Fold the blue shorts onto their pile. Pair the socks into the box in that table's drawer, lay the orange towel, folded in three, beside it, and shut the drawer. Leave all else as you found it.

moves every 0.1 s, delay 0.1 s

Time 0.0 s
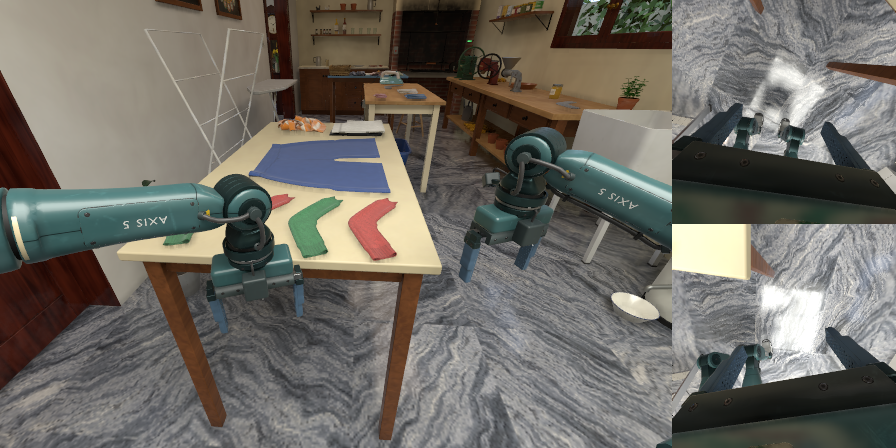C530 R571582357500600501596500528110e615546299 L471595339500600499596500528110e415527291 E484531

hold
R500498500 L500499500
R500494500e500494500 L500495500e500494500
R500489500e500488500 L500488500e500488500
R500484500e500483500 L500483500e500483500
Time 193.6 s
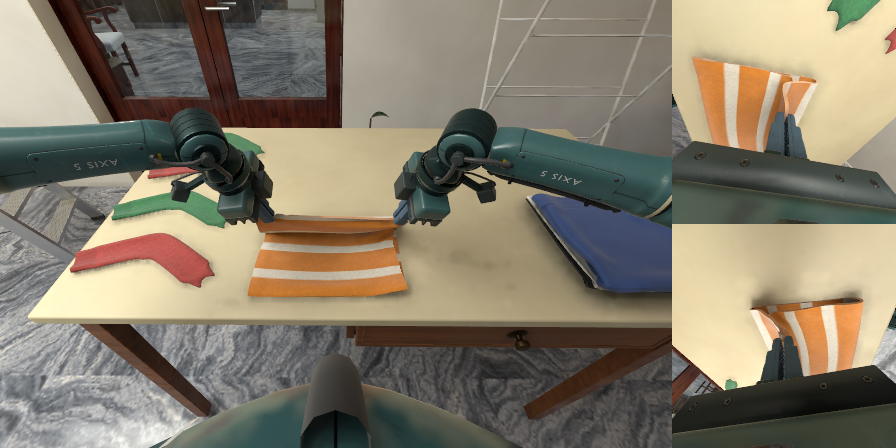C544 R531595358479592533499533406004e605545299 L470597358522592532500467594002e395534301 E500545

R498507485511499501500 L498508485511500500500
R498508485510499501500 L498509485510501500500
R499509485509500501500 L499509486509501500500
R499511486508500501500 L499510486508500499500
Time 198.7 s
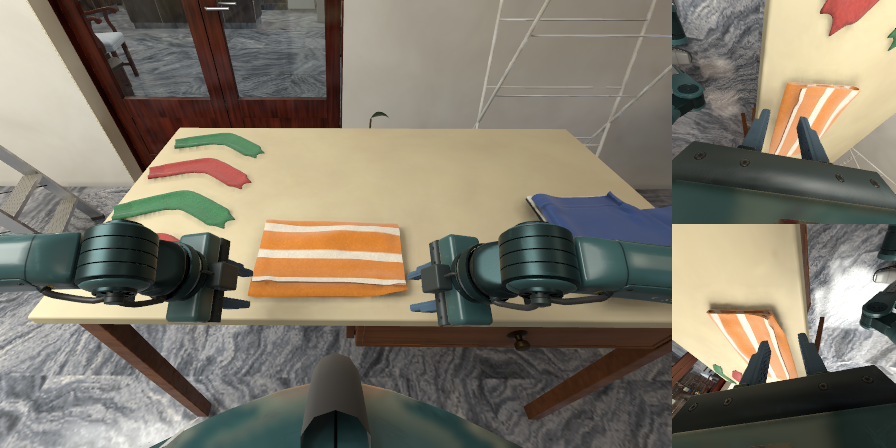C544 R534599321470588538499539408039e623547279 L463600322530588537500461592039e376537279 E500545

R506484498496500500500e502494497 L494485497496500500500e496488494
R504488500497500500500e502489499 L495489499497500500500
R502494500e501492500 L498494500
hold
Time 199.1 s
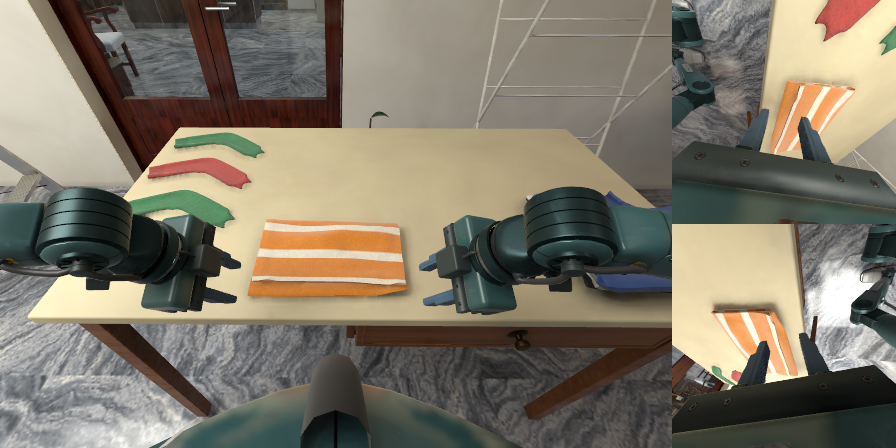C544 R536592320470589534499535406042e624543278 L461594320530589533501465594042e374533276 E500545

L500500500
hold
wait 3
L499500501
hold
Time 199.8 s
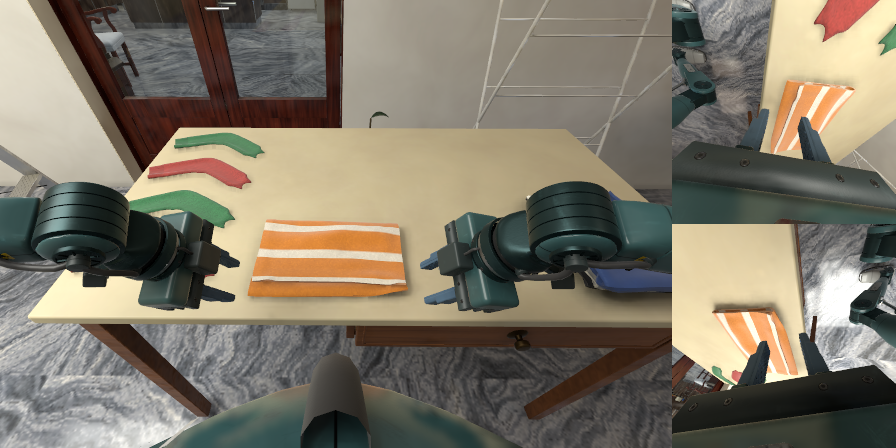C544 R536592320470589533499535406042e624544278 L461594321530590533501465594042e374533276 E500545

hold
hold
B498499500
B491496500
B481492500
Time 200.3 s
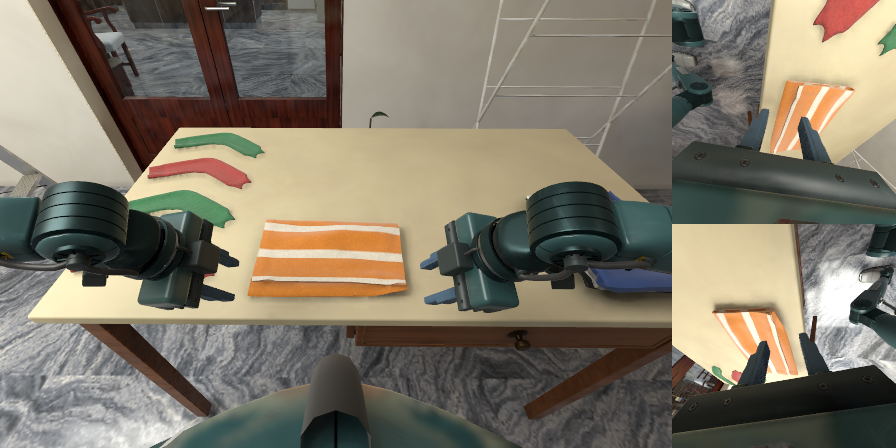C544 R536592320470589533499535406042e624543277 L461594321530590533500466594042e375533275 E500545

B469488500
B460484500
B452480500
B446477500
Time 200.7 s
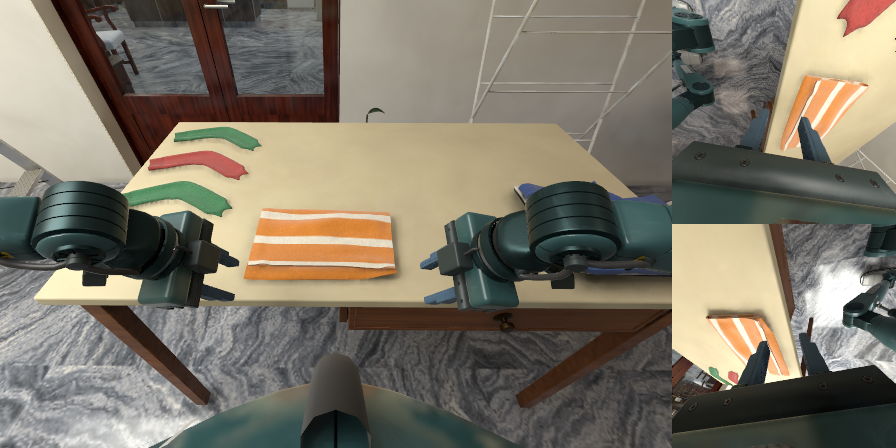C544 R536592320470589533499535406042e625543275 L461594321530590533500466594042e376533273 E500545

L501500500 B441476500
B438475500
B438475500
B439475500
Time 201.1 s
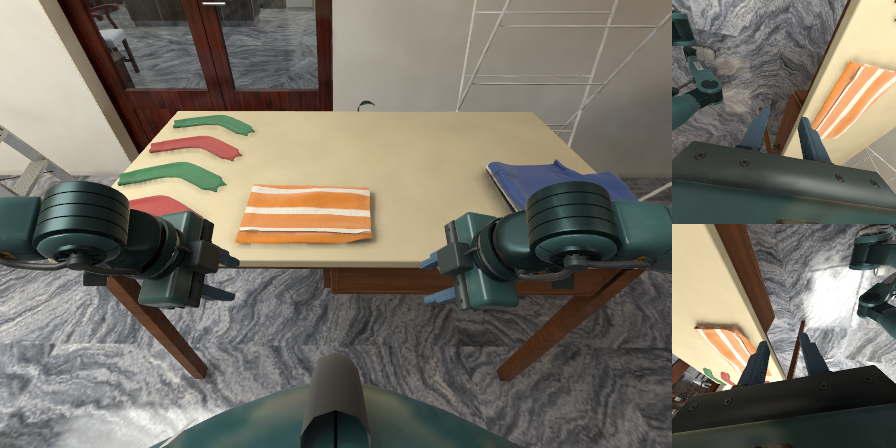C544 R536592320470589534499535406042e625543275 L461594321530590533501465594042e376533274 E500545

B441476500
B446478500
B452480500
B461484501
